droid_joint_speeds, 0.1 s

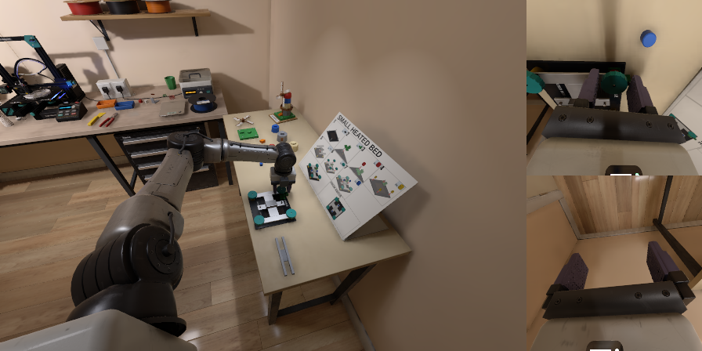R joints 69 38 -78 134 77 -101 92, 351 -121 938, 0 0 -100, -1 100 0, 94. L joints 26 79 -40 90 80 -76 -95, 420 583 840, 0 -1 -100, 98 -22 1, 46. Torso joints 389. Base. Head 73 45. Camera 184 78 1461, 21 68 -70, 96 -29 0

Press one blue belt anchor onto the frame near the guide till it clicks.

[0.00, 0.00, 0.00, 0.00, 0.00, 0.00, 0.00, 0.00, 0.04, 0.06, 0.04, 0.06, 0.05, -0.08, 0.19, 0.66, 0.000, 0.000, 0.000, 0.00, 0.00, 0.00]
